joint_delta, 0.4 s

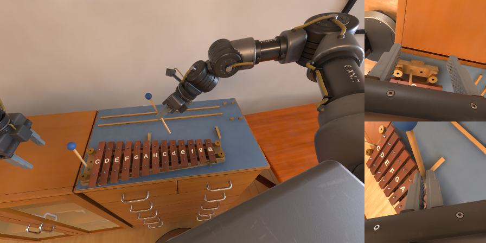R joints 99 44 -107 117 -34 2 -56, 518 -108 1096, 19 66 -73, 67 -63 -39, 5. L joints 116 37 -120 107 -71 16 51, 515 293 1097, 0 0 -100, 96 -27 0, 70. Torso joints 831. Base. Camera 122 -30 1524, 60 -25 -76, -39 -92 0

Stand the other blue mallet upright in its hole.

R397388532458666451294495 L501501502500498501499500 T498 B500500500
